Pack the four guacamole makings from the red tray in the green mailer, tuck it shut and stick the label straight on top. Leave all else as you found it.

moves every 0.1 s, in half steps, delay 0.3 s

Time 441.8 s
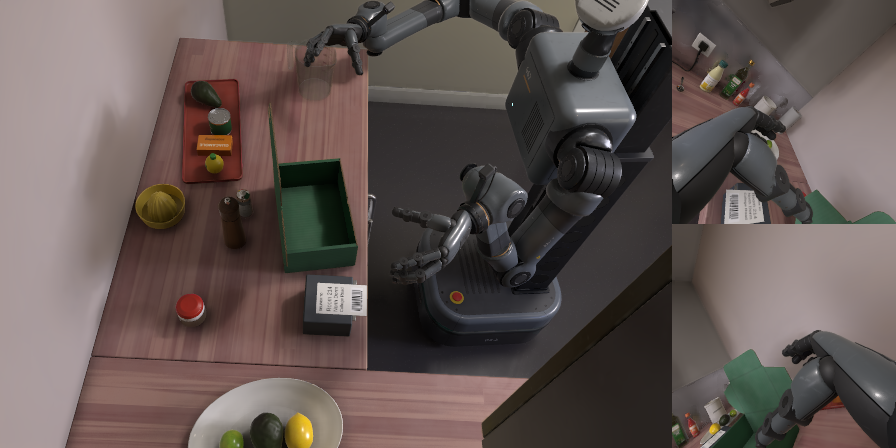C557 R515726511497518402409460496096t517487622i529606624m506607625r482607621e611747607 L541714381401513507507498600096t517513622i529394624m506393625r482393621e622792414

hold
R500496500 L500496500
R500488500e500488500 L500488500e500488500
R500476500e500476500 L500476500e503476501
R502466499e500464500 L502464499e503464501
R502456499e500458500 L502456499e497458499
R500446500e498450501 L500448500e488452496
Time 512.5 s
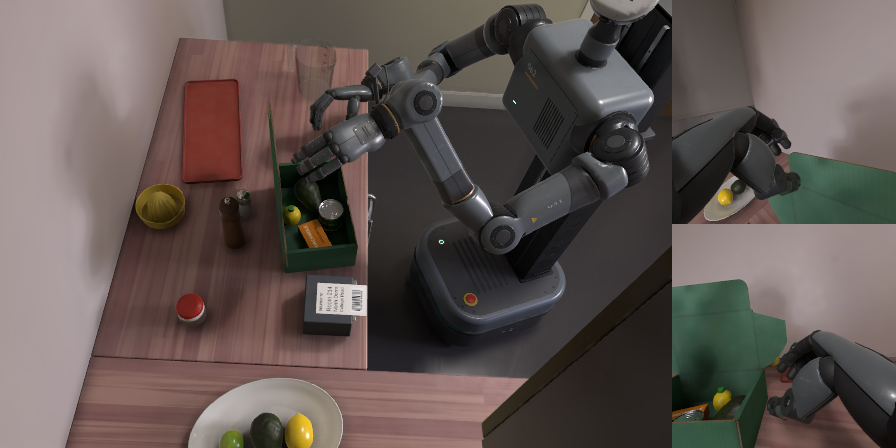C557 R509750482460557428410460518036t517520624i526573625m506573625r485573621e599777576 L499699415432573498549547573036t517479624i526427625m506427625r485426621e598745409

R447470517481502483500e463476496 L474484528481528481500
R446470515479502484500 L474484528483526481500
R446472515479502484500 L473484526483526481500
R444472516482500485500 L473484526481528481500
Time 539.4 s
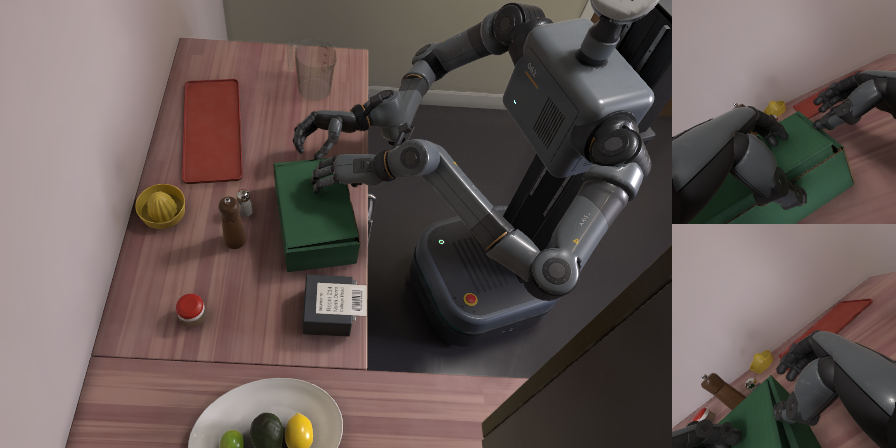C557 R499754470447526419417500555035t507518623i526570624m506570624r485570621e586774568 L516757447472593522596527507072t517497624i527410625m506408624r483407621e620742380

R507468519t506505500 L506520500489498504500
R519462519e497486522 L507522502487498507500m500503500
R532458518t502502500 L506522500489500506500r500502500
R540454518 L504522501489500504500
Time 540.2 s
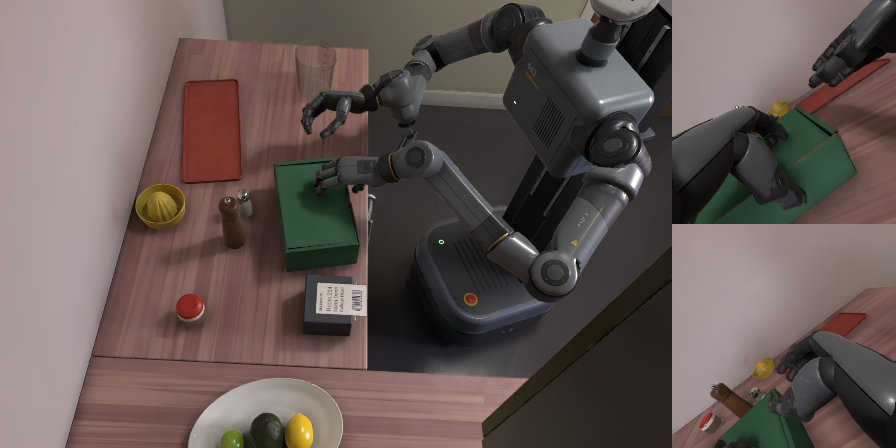C557 R505742476447526419417500555030t517523624i526570624m506570624r485570621e586770573 L518762447466593511594534503072t517497624i528410625m506407624r483409622e621744380

hold
hold
L504488499t500498500i500504500m500506500r500504500
L508462499t500492500i499510500m500510500r501510500e495474491
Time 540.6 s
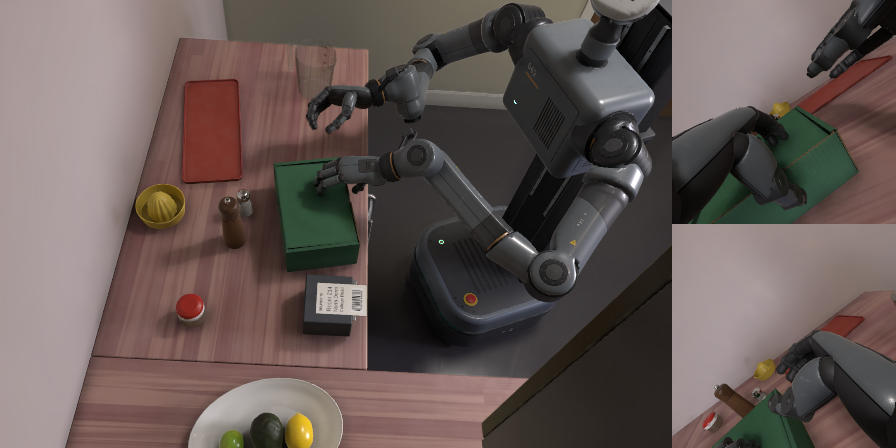C557 R507741477447526419417500555030t517523624i526570624m506570624r485570621e586770574 L518762447464593509593535504072t517497624i528410625m506407625r483409621e621745381

L520436495t500490500i499512500m500512500r501512500e500462483
L533426484500500500500t500490500i500505500m500505500r500505500
L538444457498494507500t500497500i500504500m500505500r500504500
L538468427495488515500t500498500m500503500r500503500
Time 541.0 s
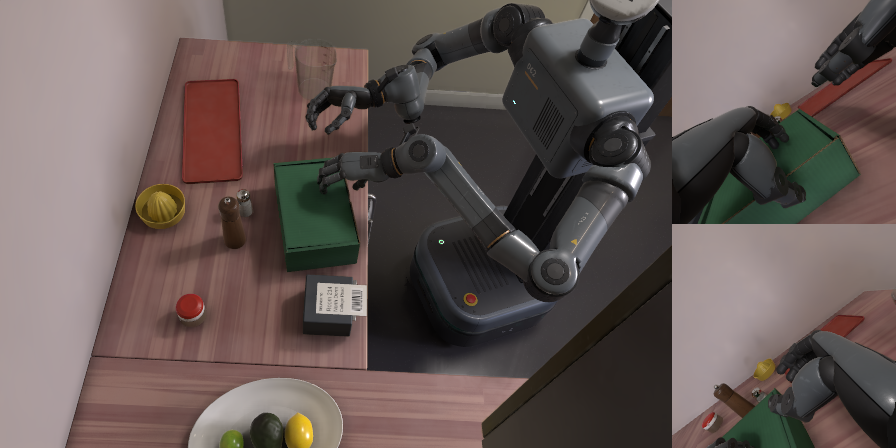C557 R506741477447526419417500555030t517523624i526570624m506570624r485570621e586770574 L519757447466594509594534504060t517493624i527417625m506415625r484416621e620742380

L537486406493486517500t500497500m500503500
L537494400493486517500t500499500m500501500e595488458
L536502398493486517500t500494499i500504499m500502499
L536510398493486517500t500499500i500501500m500501500
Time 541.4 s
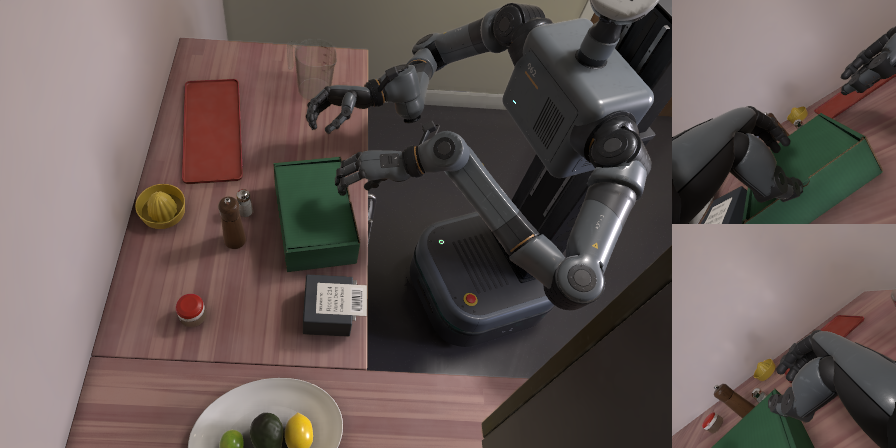C557 R506741477447526419417500555030t517523624i526570624m506570624r485570621e586770574 L527746435459591505591541508048t517487624i526423625m506422625r485422621e628737373

L537518400493484517500t500499500i500499500
L535524401492484518500t500501500e596488489
L533532401492486518500e590492498
L533538403493486517500e580500505
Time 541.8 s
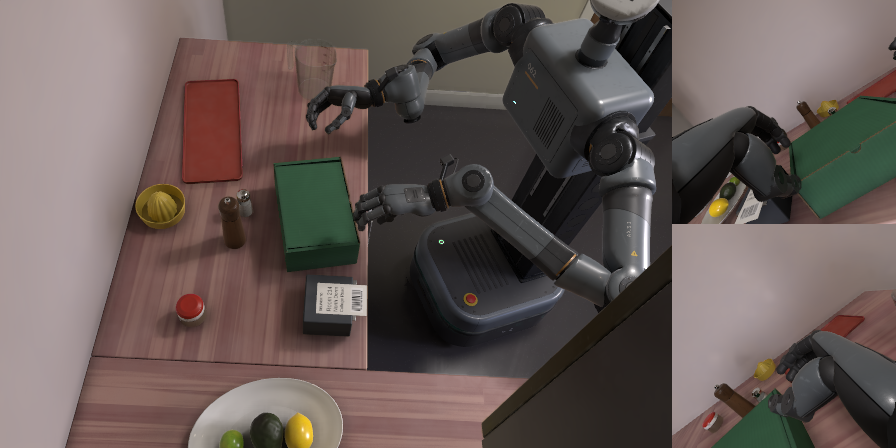C557 R506741477447526419417500555030t517523624i526570624m506570624r485570621e586770574 L535747413447585495583553515042t517483624i526425624m506423625r485423621e650735366

L529542409493486517500
L519546421493486515500
L496554446497490510500
L477556472
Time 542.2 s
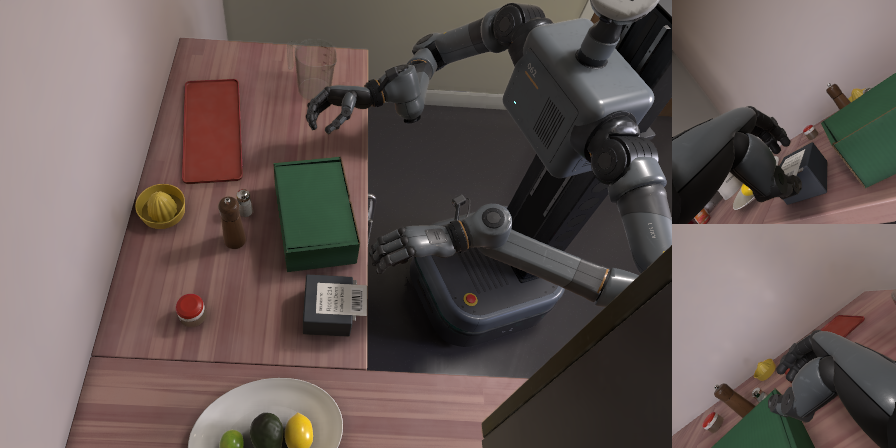C557 R507741477447526419417500555030t517523624i526570624m506570624r485570621e586770574 L542753391437576484574565520044t517483624i526423625m506423625r485423621e670733365

L480536490
hold
hold
hold
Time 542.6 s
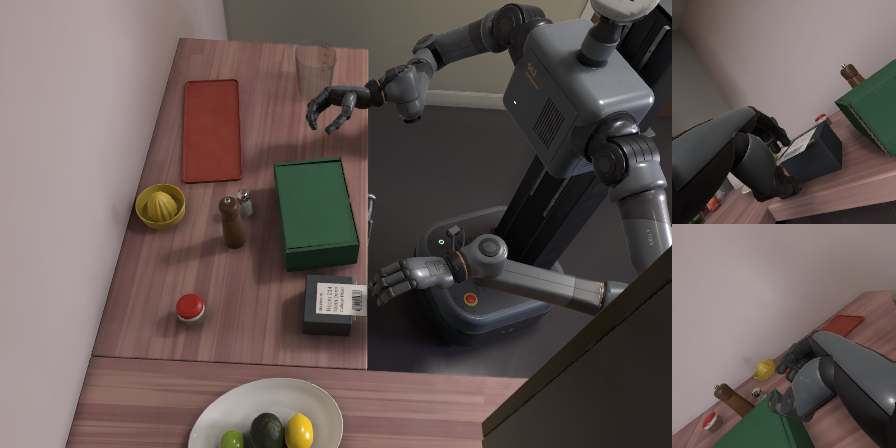C557 R506741477447526420417500555030t517523624i526570624m506570624r485570621e586770574 L541764381434572480568569523044t517484624i526423625m506423625r485423621e675744369

hold
hold
hold
L501500502
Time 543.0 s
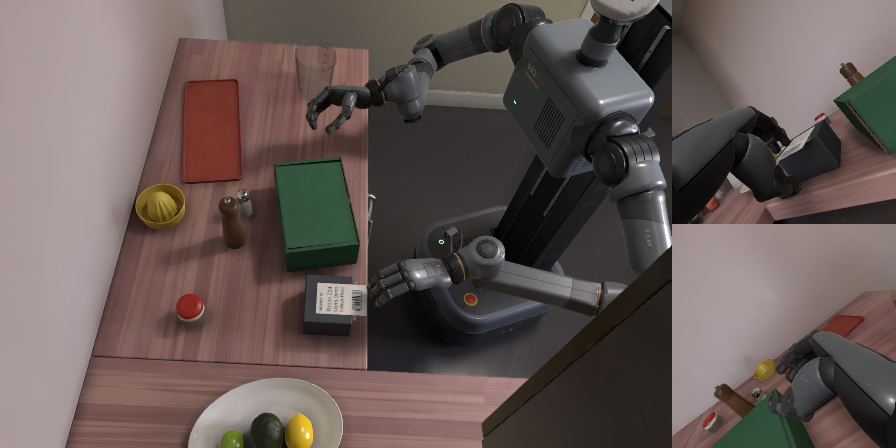C557 R507741477447526419417500555030t517523624i526570624m506570624r485570621e586770574 L540764381434572479568569523044t517484624i526423625m506423625r485423621e674746369

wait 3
L479502495496502501500t500495500i500505500m500505500r500505500e483506500
L459504491497502503500e465516502
L452502491499502503500t500495500i500505500m500505500r500505500
L458500496t500496500i500504500m500505500r500505500
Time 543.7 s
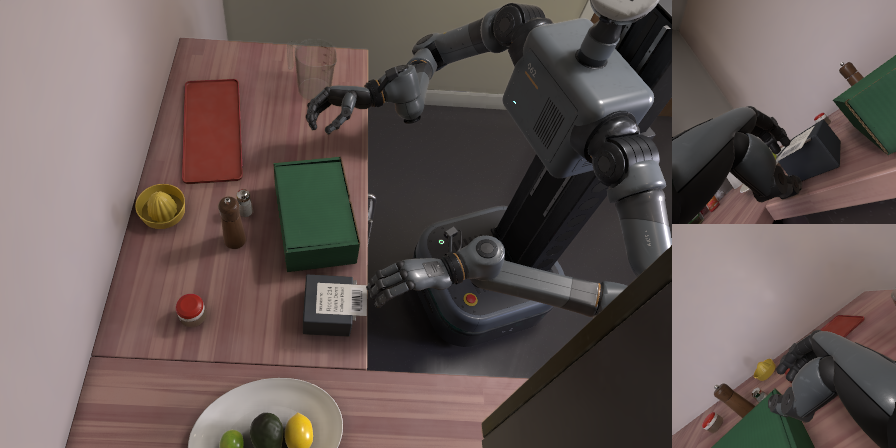C557 R506741477447526419417500555030t517523624i526570624m506570624r485570621e586770574 L540764381434572479568569523044t517484624i526423625m506423625r485423621e674746369

L476498498t500496500i500504500m500505500r500505500
L493496498t500496500i500504500m500505500r500505500
L500496500t500496500i500504500m500505500r500505500
L500496500t500495500i500504500m500506500r500505500
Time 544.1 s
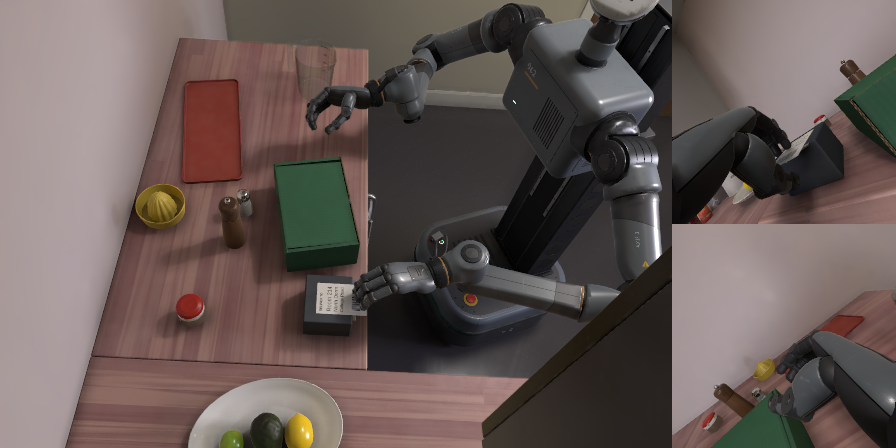C557 R506741477447526420417500555030t517523624i526570624m506570624r485570621e586770574 L531765379433571479568571521032t517478624i526429625m506430625r485429621e666749370

L500496500i500504500m500506500r500505500
Lt500495500i500504500m500506500r500505500
L500496500t500495500i500505500m500506500r500505500
L500496500t500495500i500505500m500506500r500505500
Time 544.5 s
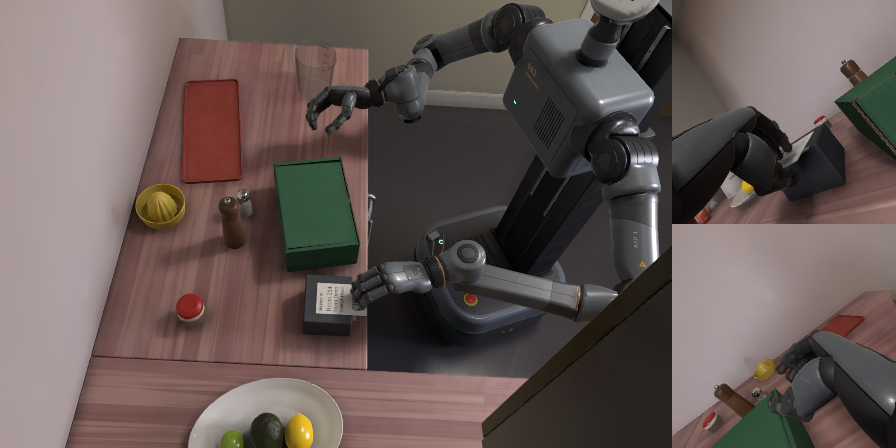C557 R507741477447526419417500555030t517523624i526570624m506570624r485570621e586770574 L530764379432571479568571521021t517473624i525434625m506436625r486436621e665749370

L500496500t500495500i500505500m500506500r500505500
Lt500495500i500505500m500501499r500505500
L500498500t500500499i500505500r500505500
Li500505500
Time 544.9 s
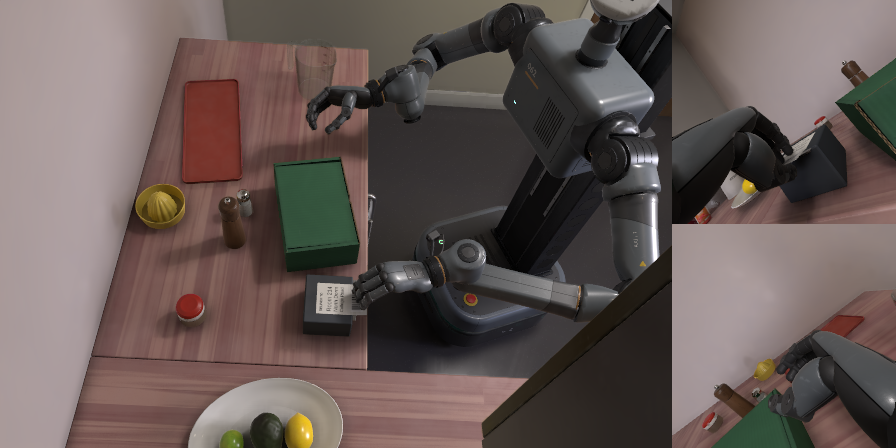C557 R506741477447526419417500555030t517523624i526570624m506570624r485570621e586770574 L530764379432571479568571521009t517467624i525440625m506444625r486442621e665749369

Lt500496499i500501499m500502499r500501500
Lt501490498i500502498m500503499r500502499
Lt501485496i500504498m500504499
L500502500t501485496i500505498m500505498r500504498
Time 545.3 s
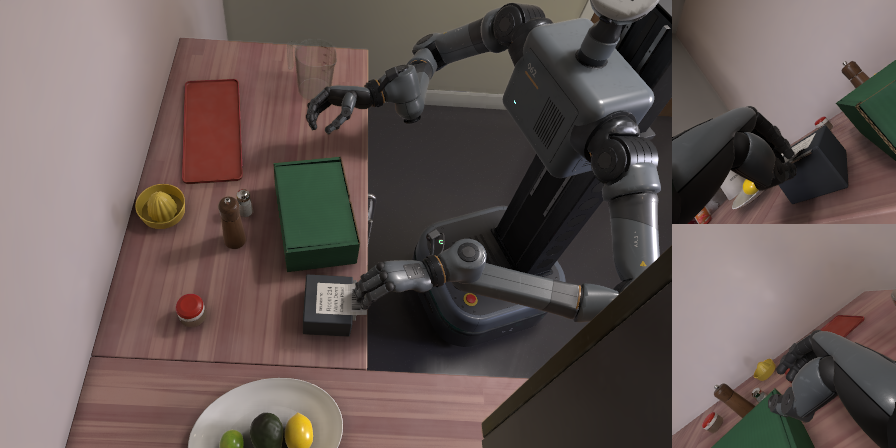C557 R506741477447526419417500555030t517523624i526570624m506570624r485570621e586770574 L530763379432571479568571521005t517467623i524446625m506445624r487447621e665748369

Lt501487496
hold
R499500498502498499500t500497500i500503500m500503500r500504500 L500502500m500506497
R494498494514494497500t500492500i501509500m500509500r499509500 L498492501
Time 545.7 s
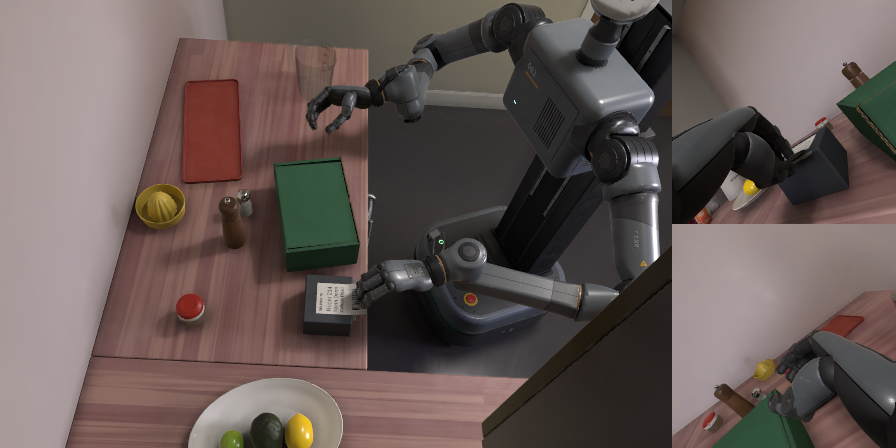C557 R507741477447526419417500555030t517523624i526570624m506570624r485570621e586770574 L530763379432570479567571520001t517463623i524447624m506445625r487446622e665748369

R488496489528492496500t500487500i501514500m500514500r499512500 L497480499
R486494486534488494500t500484500i502516500m500516500r499513500e454454502 L497472499r500505498
R486496484533486492500r499512500e454450502 L496468499t501494498m500503499r500501500
R486496484531486493500e459454498 L496462501t501497499i500502499m500501500r500499501
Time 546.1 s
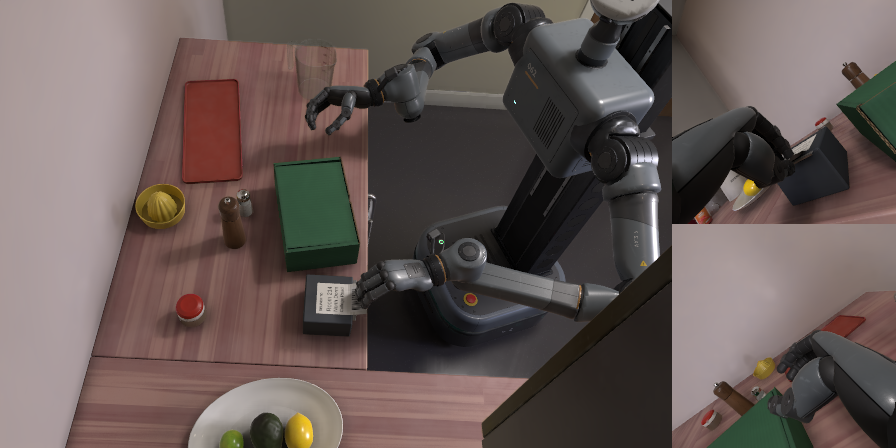C557 R506741476448530420416499554037t517520624i526574624m506574624r485574621e585769574 L530762379432570479568571520000t517461623i524448623m506446624r487446621e665748369

R484496485532486495500e462456494 L496456501
R485496486532484495500 L496448501
R484496485530482494500t500499500 L496444499
R484496485528480494500 L496444501r500501500e492462490
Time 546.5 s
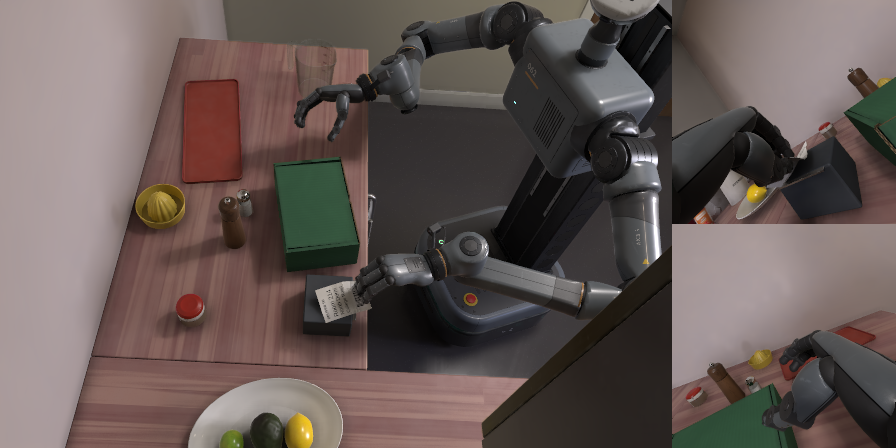C557 R503741473457551425411490544068t517505624i527589625m506589624r484589622e575759574 L529755379432571479568571521000t516458622i524447623m506448623r487450620e664743367

R483498483528478494500 L496444506t501496499i500503499e490460491
R485498482528476496500 L494448513m500502499
R484496485527476497500 L492454520
R484496485524474496500 L488462532t501495498i500504499r500501500
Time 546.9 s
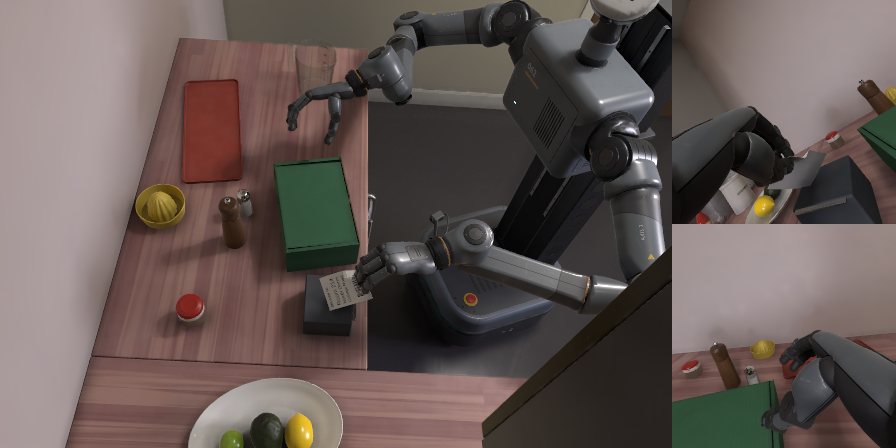C557 R500741470469569435405485529070t517503624i527589624m506590624r484590621e568750572 L528744379432571479568571521000t517459622i524447623m506448623r487450621e662736365

R484498485522472496500 L484468544
R484498485520472497500 L481476554
R484498485518472498500 L480482562t501494498m500502499r500501500
R486498484517470500500 L479484565e443510512
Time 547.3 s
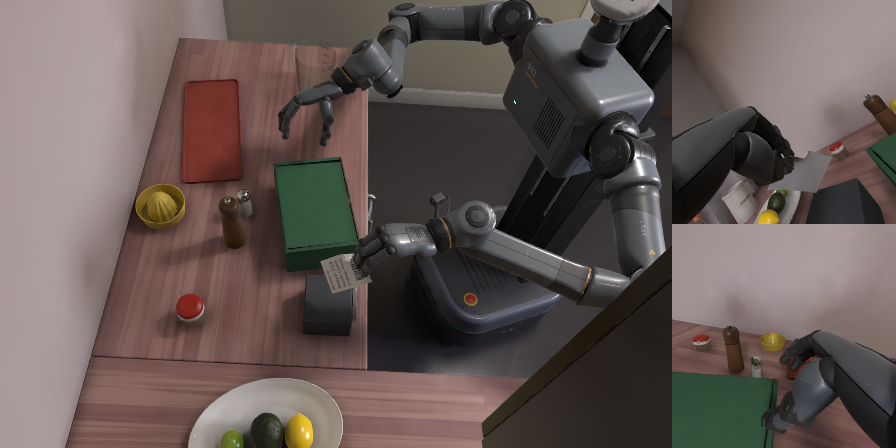C557 R497741466483582446402484508070t517503624i527589624m506590624r484590621e563741569 L526733384432571479568571521000t517459622i524447624m506448623r487451621e658731364

R486500484517468500500 L479482565
R486498484515468501500 L479482567i500504498m500503499
R486498486511470502500e488472485 L480484562t502493498
R491498493507482502500e493480492 L488490538
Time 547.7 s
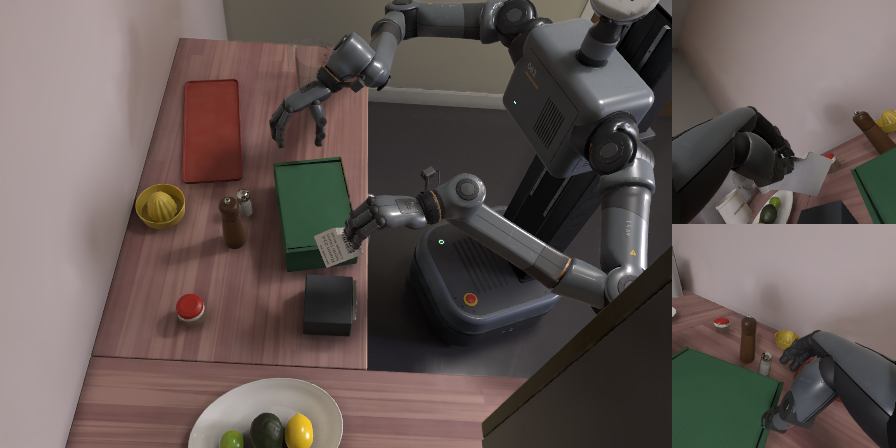C557 R494741463495590456402486484070t517503624i527589624m506590624r484590621e559735565 L522729396433571479568571521000t517459622i524447624m506448623r487452621e646734366

R497498499503494501500e499498496
Re499502498 Li500505498
Lt501493497r500501500
L500500500
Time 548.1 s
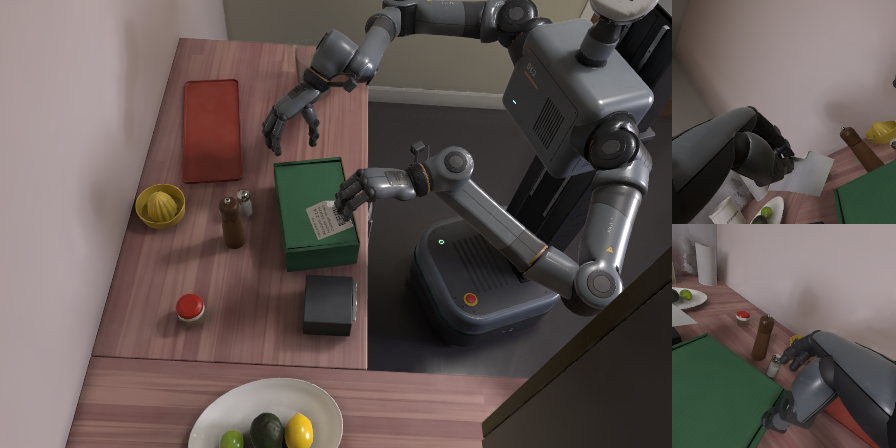C557 R491741460502594465408488463070t517503624i527589624m506590624r484590621e557730561 L517726408433571479568571521000t517459622i524447623m506449623r487452621e635736370

R498500501500498500500 L498502505496500501500
R492502494503484501500 L496510525486504507500
R487502488505470502500 L495520544474508511500
R486502484506464506500 L492528556469510513500e482520515
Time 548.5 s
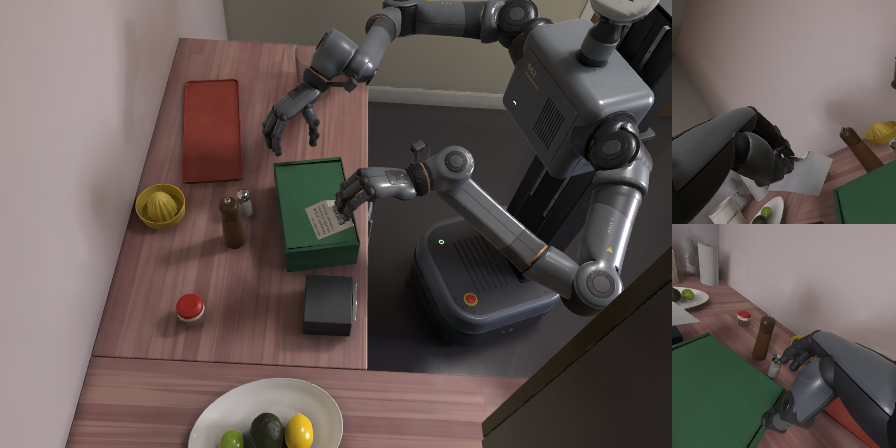C557 R491741460502594465408488463070t517503624i527589624m506590624r484590621e557731561 L518726408432571479568571521000t517459622i524447623m506449623r487453621e635736370

R486500484505464507500 L490526556467510516500e480518516
R486498486501464508500 L492524556467510516500e479520518
R487500488500464511500 L494526555467510516500e481520517
R487500488498464513500 L494528555469510515500e481518517
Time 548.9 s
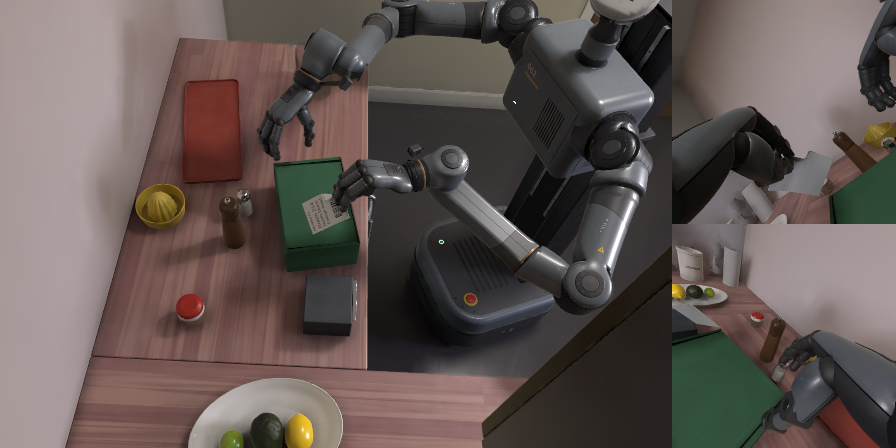C557 R489742458506595469417488446070t517503624i527589624m506590624r484590621e555729558 L516729416427562471563577505000t517459622i524447623m506449623r487453621e632740372

R488502485498464513500 L492528554469508515500e479516518
R489500487496466514500 L492528550469510513500
R489500487493466515500 L495528544469510513500
R490500489491468516500 L497532533479506512500
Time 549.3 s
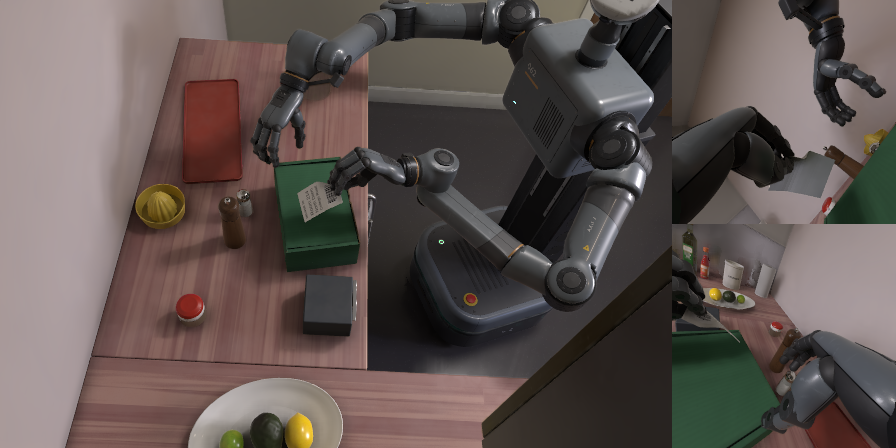C557 R486742455507596472436483425070t517503624i527589624m506590624r484590621e554728553 L514734428418544463553583481000t517459622i524447623m506449623r487453621e628744376

R488500489491468516500 L498536524490504508500
R490502489490468519500 L500540513496502506500i500504499m500503498r500499500
R492502488488472519500 L501540502499500504500
R494500494491484512500 L502526499
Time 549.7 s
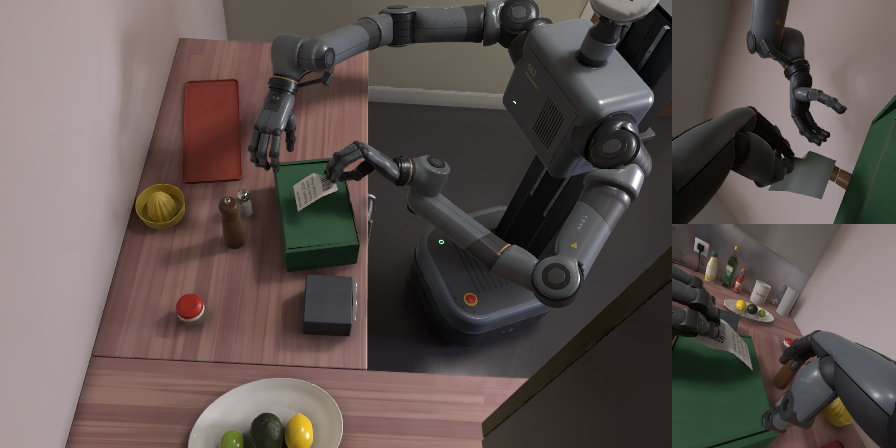C557 R484742452504595469460473412070t517503624i527589624m506590624r484590621e553728547 L513740438412528460543581461000t517459622i524447623m506449623r487453621e624747379

hold
hold
hold
hold
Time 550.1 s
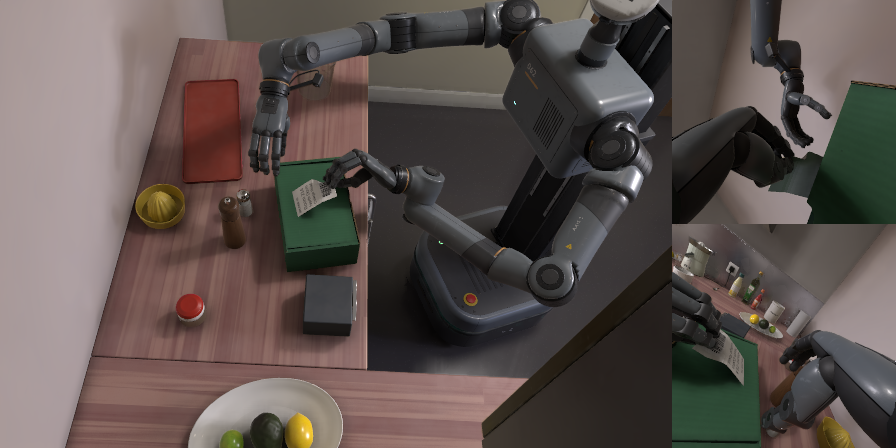C557 R482742450500593462481463409070t517503624i527589624m506590624r484590621e553729542 L513748439411524461540582459000t517459622i524447624m506449623r487452621e625751381

L499500498
hold
L499498498
hold
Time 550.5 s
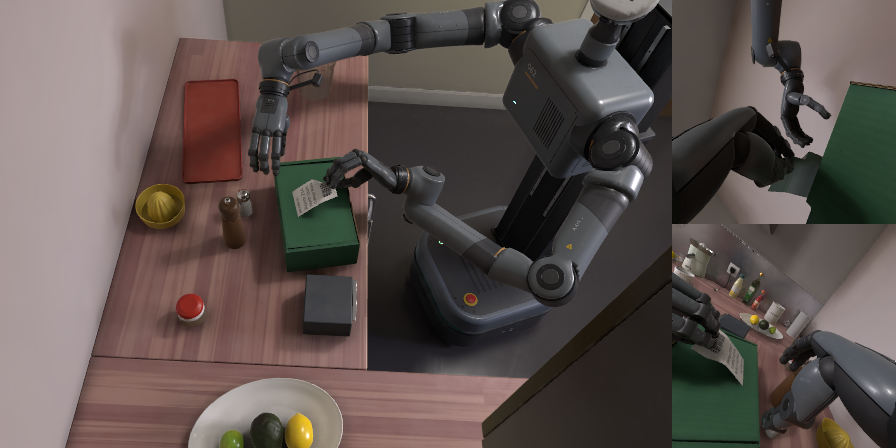C557 R482742450500593462481463409070t517503624i527589624m506590624r484590621e553729542 L513748439411524461540582459000t517459622i524447624m506449623r487452621e625751381

hold
hold
R508500480 L501502497500502500500
R515502459 L501506497
R518502449501498502500 L503506497500504500500
